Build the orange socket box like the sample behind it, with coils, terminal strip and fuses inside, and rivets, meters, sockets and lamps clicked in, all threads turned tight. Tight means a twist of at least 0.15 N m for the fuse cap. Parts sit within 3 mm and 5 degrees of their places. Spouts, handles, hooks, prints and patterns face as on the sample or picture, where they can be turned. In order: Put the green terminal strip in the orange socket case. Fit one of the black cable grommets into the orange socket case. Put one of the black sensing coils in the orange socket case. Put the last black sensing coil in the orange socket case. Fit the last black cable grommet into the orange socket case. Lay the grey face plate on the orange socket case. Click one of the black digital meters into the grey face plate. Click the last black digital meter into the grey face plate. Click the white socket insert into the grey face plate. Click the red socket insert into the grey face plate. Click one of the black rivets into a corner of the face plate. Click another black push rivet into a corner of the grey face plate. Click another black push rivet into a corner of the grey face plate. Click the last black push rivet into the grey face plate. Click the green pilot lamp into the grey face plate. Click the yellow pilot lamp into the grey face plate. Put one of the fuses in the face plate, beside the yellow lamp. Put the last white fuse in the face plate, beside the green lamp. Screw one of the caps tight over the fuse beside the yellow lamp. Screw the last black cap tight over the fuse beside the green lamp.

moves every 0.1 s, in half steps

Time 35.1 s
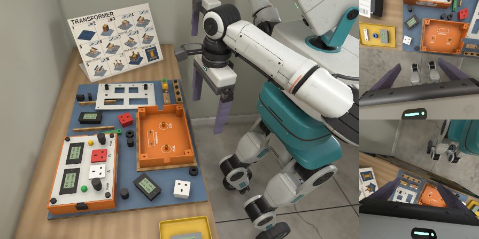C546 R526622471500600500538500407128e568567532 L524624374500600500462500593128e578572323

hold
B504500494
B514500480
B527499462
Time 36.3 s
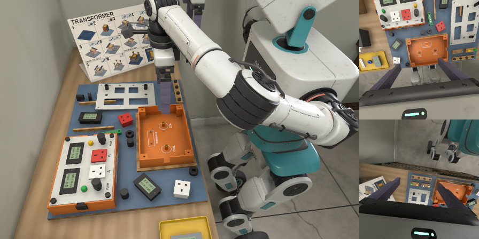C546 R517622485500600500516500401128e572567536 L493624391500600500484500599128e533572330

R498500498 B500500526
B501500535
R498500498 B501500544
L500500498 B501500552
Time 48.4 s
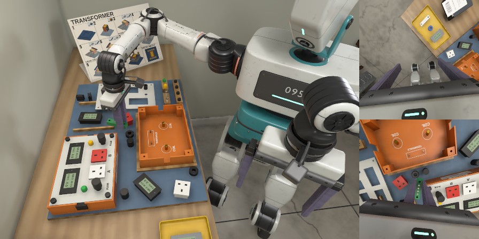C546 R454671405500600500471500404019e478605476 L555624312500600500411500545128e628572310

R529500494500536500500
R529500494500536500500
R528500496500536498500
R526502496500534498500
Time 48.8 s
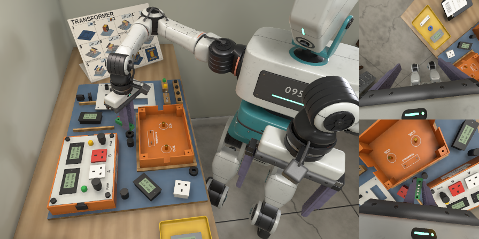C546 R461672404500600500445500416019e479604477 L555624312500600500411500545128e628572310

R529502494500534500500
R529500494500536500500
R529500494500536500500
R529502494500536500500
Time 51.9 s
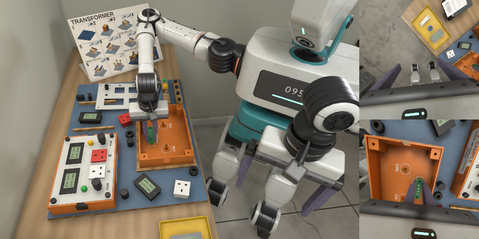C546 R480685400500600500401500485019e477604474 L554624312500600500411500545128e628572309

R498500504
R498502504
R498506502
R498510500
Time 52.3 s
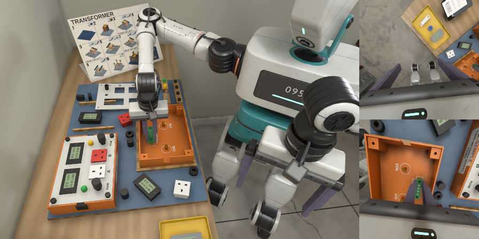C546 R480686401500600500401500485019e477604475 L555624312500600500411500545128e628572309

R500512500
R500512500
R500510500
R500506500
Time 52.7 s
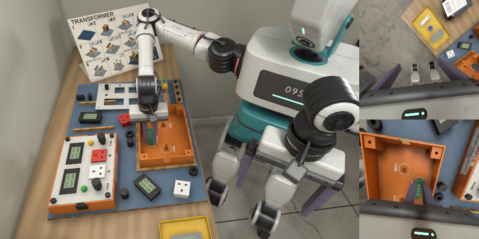C546 R480688401500600500401500485019e477604474 L555624312500600500411500545128e628572309

hold
hold
R500504500500500500511
hold
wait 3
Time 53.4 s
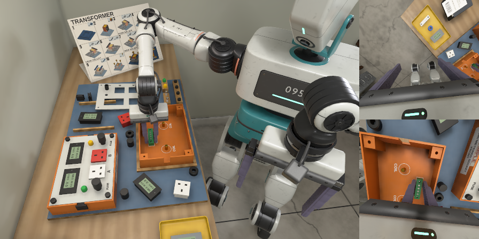C546 R480688401500600500401500485030e476604474 L555624312500600500411500545128e628572309

R500500498
hold
hold
R500500500
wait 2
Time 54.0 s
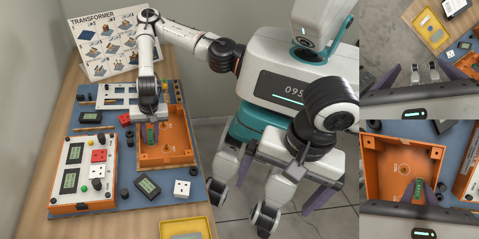C546 R480689400500600500401500485030e476604474 L555624312500600500411500545128e628572309

R500478500
R498454502500500500495
R491430507500506500500
R479418514500512500500
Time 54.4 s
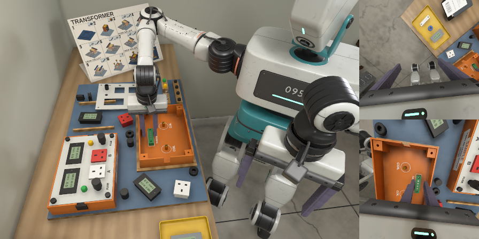C546 R478677402499600500401499488027e478604476 L555624312500600500411500545128e628572309

R460442529500522500500e524498528
R443474542500532498500e528498530
R434492547500538498500e528498530
R432498549502538500500
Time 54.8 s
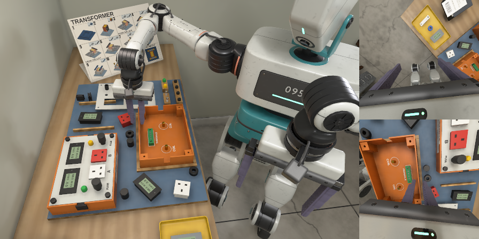C546 R466671411501600499401501513025e484603483 L554624312500600500411500545128e628572309

R432502549502536502500
R434502547500536502500
R434502547500538502500
R432500547502538500500
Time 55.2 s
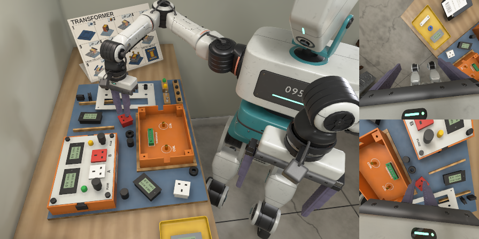C546 R451671421500600500409500541025e488601486 L555624312500600500411500545128e628572309

R432500547502536500500e502502502
R434500547500536502500e502504502
R434500549500538502500e500500500
R434502547502538502500e492500493
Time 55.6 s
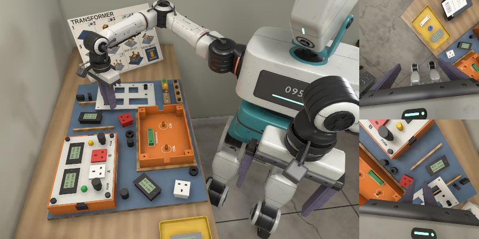C546 R436671432500600499425501566025e488601486 L555624312500600500411500545128e628572309

R434502545502536502500e487506489
R432500547500536502500
R434500549500536502500
R434500547502536500500
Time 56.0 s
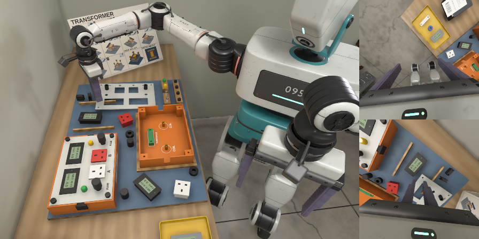C546 R421671443500600499446501584025e485602484 L555624312500600500411500545128e628571309

R434500545502536500500
R432502545500536502500
R432500547500536502500
R432502547502536502500
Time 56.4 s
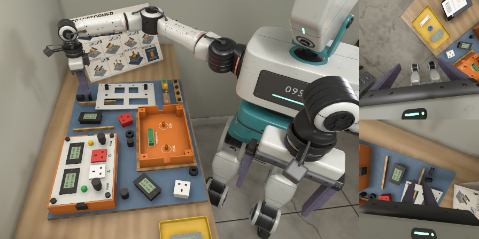C546 R406671453501600499472501596025e478603476 L555624312500600500411500545128e628571309

R437514543502534502500
R443528538502530502500
R462540527502520502500
R481542513502510502500
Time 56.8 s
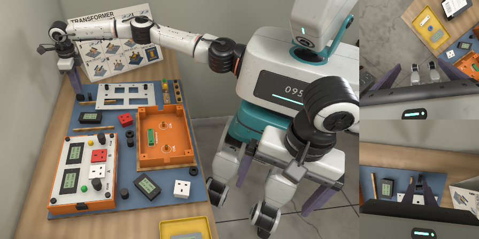C546 R396678460501600499491501600025e471607465 L554624312500600500411500545128e628571309

R492526503
hold
hold
hold
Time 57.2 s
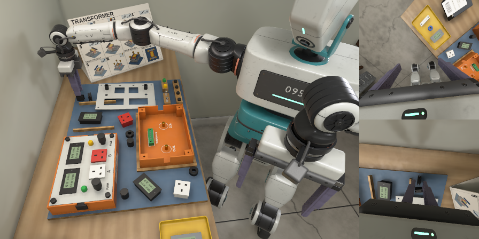C546 R395680460500600500492500600025e470608464 L555624312500600500411500545128e628571309

R502518500500504500500
R502536502500506500500
R502536502
R500526500
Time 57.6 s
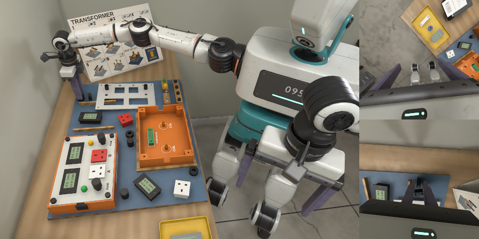C546 R396687460500600500494500600025e470609464 L554624312500600500411500545128e628571309

R500514500
hold
hold
R500498500500500502475
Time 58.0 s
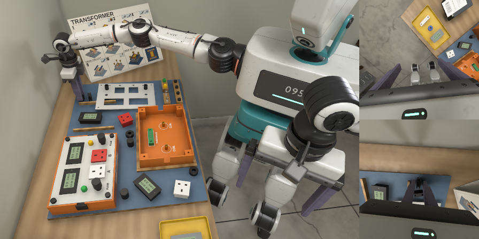C546 R396688460500600500494500600025e470609463 L554624312500600500411500545128e628571309

hold
R500500500
hold
hold
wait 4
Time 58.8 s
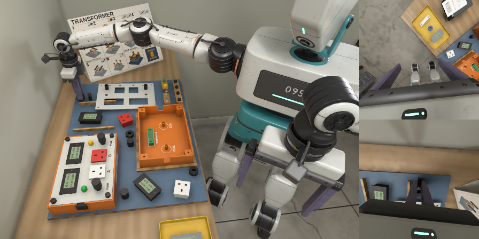C546 R396688460499600500494500600012e470608464 L555624312500600500411500545128e628571309

R504468494500500498500
R513438487
R534440472e528486548
R556456454500498500500e540484559
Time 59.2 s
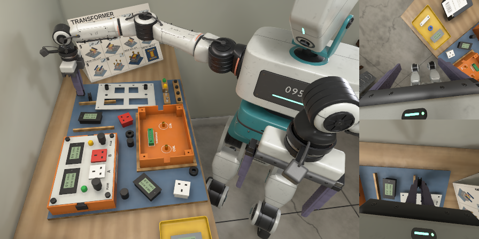C546 R401677455499600500494500600012e474606470 L555624312500600500411500545128e628572309

R571472441
R581484434498498498500
R584490428
R584490428498498498500
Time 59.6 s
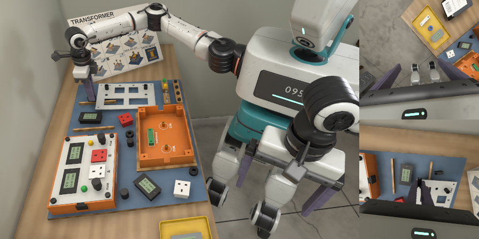C546 R418673441498600500493500600012e482602481 L555624312500600500411500545128e628572309

R584492428e517496517
R586492428498498496500e511498511
R586492428e504502504
R586490428500498498500
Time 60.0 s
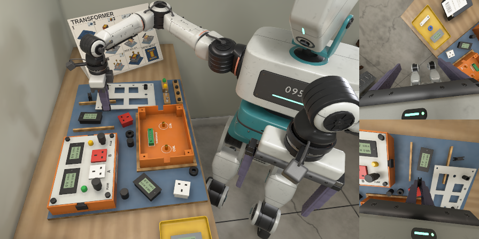C546 R437670425499600500491500600012e485601484 L554624312500600500411500545128e628572309

R584492426
R584492428498498496500
R584490428498498496500
R584492428500498498500
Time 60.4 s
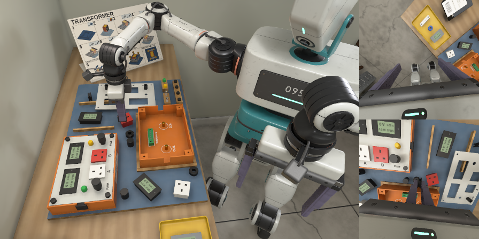C546 R456668409499600500490500599012e483601481 L555624312500600500411500545128e628571309

R583492430500498498500
R583490430
R584490428500498498500
R582490428500496498500
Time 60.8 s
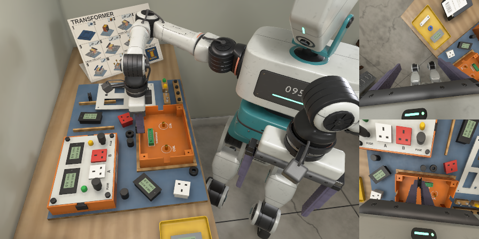C546 R474666394499600501488499599012e474604470 L555624312500600500411500545128e628571309

R581490430
R581492430498498498500
R577506434
R569522441500498500500
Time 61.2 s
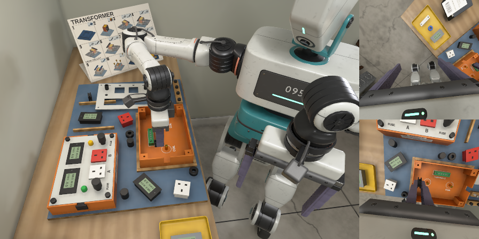C546 R492666379499600500486500599012e465611450 L555624312500600500411500545128e628571309

R549536460e485518439
R526542480
R509530493
hold
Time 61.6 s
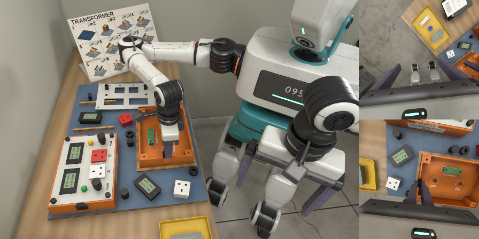C546 R497673375500600500486500599012e463614441 L554624312500600500411500545128e628572309

hold
hold
R498504500
R496510500
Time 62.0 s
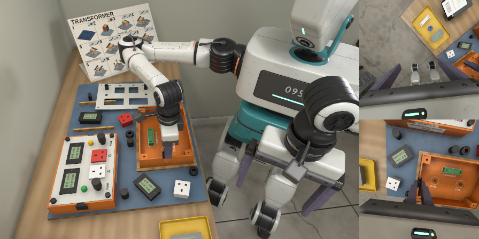C546 R497674375500600500486500599012e463615441 L555624312500600500411500545128e628572309

R498518500
R500528500
R500538500
R498542500
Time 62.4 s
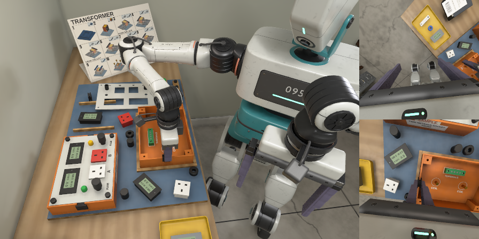C546 R497679374499600500486500599012e463616442 L555624312500600500411500545128e628572309

R498536500
R498530500
R498524500
R498520500
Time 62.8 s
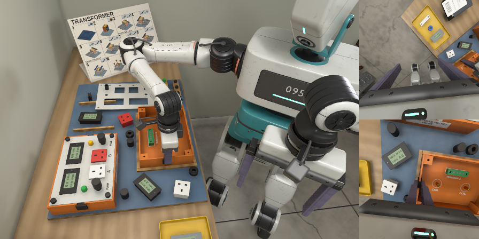C546 R497682374499600500486500599012e463617442 L555624313500600500411500545128e628572309

R498512500
R498504500
R498502500
hold
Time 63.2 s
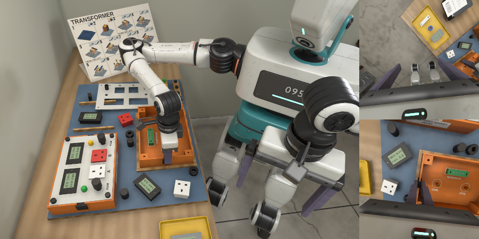C546 R497682374499600500486500599012e463617442 L555624312500600500411500545128e628572309

hold
hold
R498502500500500500512
hold
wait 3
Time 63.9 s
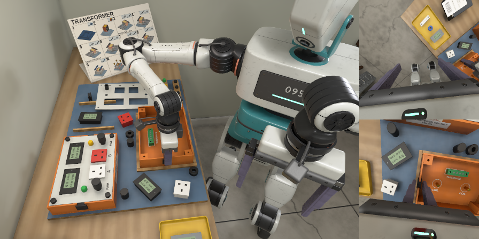C546 R497682374499600500486500599024e463617442 L555624312500600500411500545128e628572309

hold
R500494500
R500466500
R502436500
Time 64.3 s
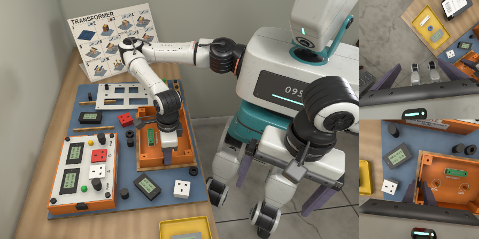C546 R497679374500600500486500599024e463616442 L554624312500600500411500545128e628572309

R502424500
R500422498
R500422498
R500430500
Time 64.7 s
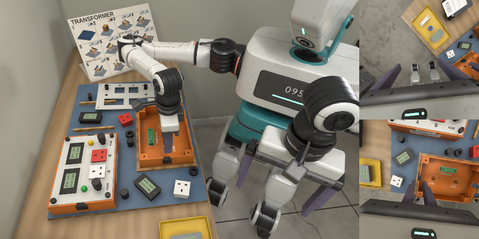C546 R497661374499600500486500599024e463612439 L554624312500600500411500545128e628572309

R500458500
hold
R500500500
hold
B499500500
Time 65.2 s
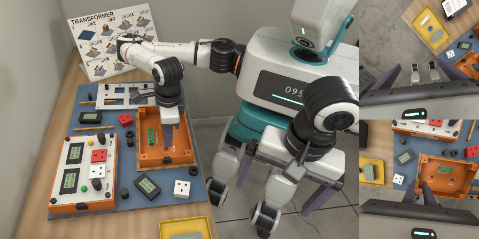C546 R497656374499600500486500599024e462611437 L554624312500600500411500545128e628572309

B490500500
B475500500
B461500500
B456500501
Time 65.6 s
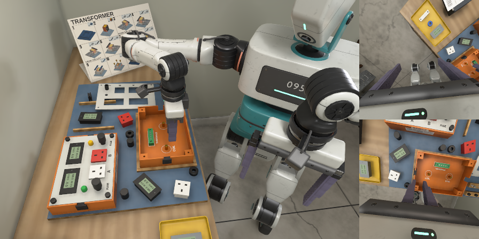C546 R501656383500600500486500599024e467611446 L559624321500600500411500545128e633572318

B460500501
B473500500
B489500500
hold
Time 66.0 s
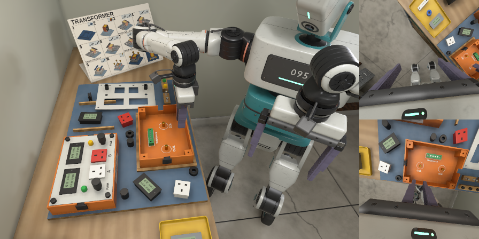C546 R507656395499600500485500599024e473611457 L565624333500600500411500545128e639572330

hold
hold
hold
hold
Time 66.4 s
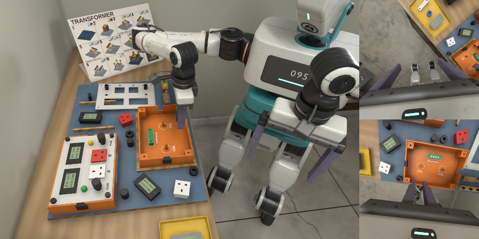C546 R507656394499600500485500599024e472611456 L565624332500600500411500545128e638572329

hold
R471510508500496500515
R443522518500492500500
R422530526500488500500
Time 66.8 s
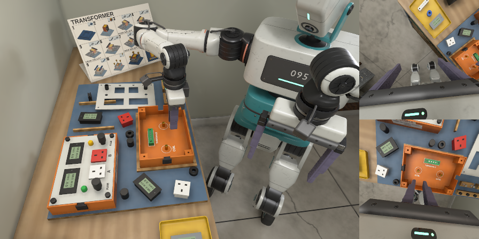C546 R498659396500600500481500598024e473611463 L565624332500600500411500545128e638572329

R410532529500486500500
R406534529500486500500
R406534529500486500500
R407534531500484502500
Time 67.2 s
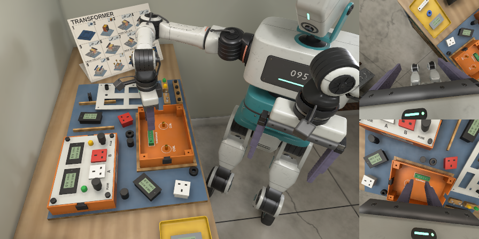C546 R477667403501600500471500596039e477609476 L565624332500600500411500545128e638572329

R407536531500484502500
R414538528500486502500
R422542522500488502500
R449544516
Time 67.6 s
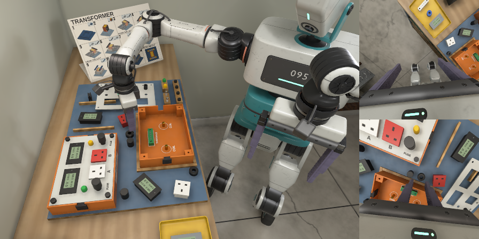C546 R459676409501600501461500592039e479608481 L565624332500600500411500545128e638572329

R475542508500496502500
R492526501
hold
hold
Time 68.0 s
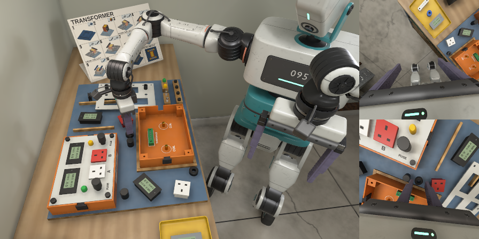C546 R457681409500600501460499592039e479608481 L565624332500600500411500545128e638572329

hold
hold
hold
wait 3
R502510500
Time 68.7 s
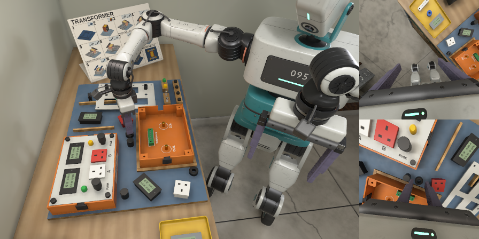C546 R458681409500600500460500592039e479608481 L565624332500600500411500545128e638572329

R504520500
R504528500
R502530500
R500530500
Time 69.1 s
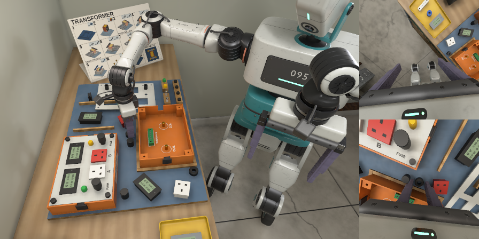C546 R458687409500600500460499592039e479609481 L565624332500600500411500545128e638572329

R500528500
R500518500
hold
hold
R500498500498500500481
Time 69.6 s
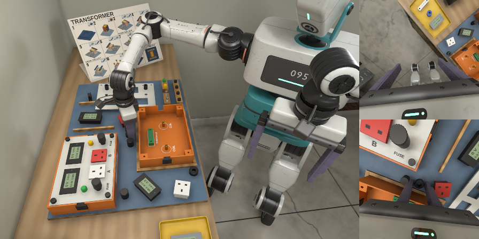C546 R458690409500600500460500592039e479609480 L565624332500600500411500545128e638572329

hold
hold
hold
hold
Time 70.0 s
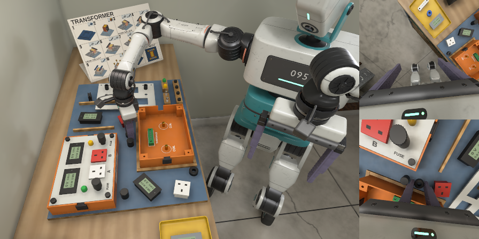C546 R458690409500600500460500592032e479609480 L565624332500600500411500545128e638572329

hold
hold
hold
R500470500
R502440500
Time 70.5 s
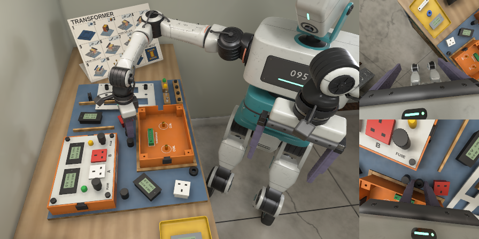C546 R458685409500600499460501592031e479609481 L565624332500600500411500545128e638572329

R510424505500496500500
R521424510502490498500
R541446517502480498500
R560474523500472500500
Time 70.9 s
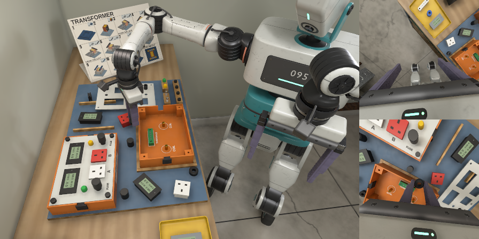C546 R465672412500600500450500587031e481606484 L565624332500600500411500545128e638572329

R570492527500470500500e521490540
R570500529500468498500
R568504527500468498500
R568508527500470498500
